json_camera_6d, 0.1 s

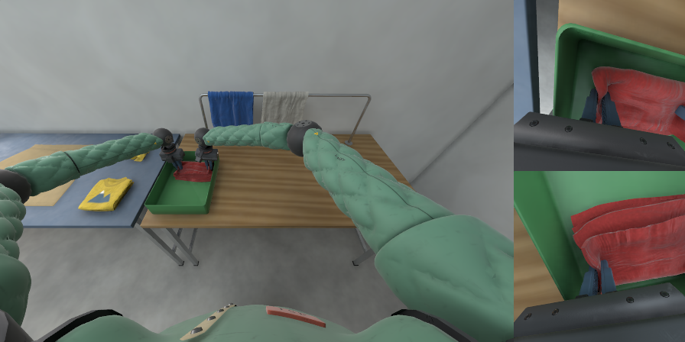R -271 -23 982, -6 69 72, -100 -4 -5, 8. L -445 -21 981, 5 69 73, 100 -4 -3, 10. Base. Head 0 46. Camera 729, 0 -69 -73
{"right": {"position": [-0.271, -0.023, 0.982], "rotation": [0.008, 0.727, -0.687, -0.998, -0.037, -0.051], "gripper": 0.008}, "left": {"position": [-0.445, -0.021, 0.981], "rotation": [-0.007, -0.727, 0.686, 0.999, -0.040, -0.032], "gripper": 0.010}, "base": [0.000, 0.000, 0.000], "head": [0.000, 0.803]}

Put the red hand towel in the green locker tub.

{"right": {"position": [-0.272, -0.024, 0.979], "rotation": [0.011, 0.728, -0.686, -0.998, -0.032, -0.050], "gripper": 0.005}, "left": {"position": [-0.446, -0.023, 0.979], "rotation": [-0.011, -0.727, 0.686, 0.999, -0.041, -0.027], "gripper": 0.008}, "base": [0.000, 0.000, 0.000], "head": [0.000, 0.802]}
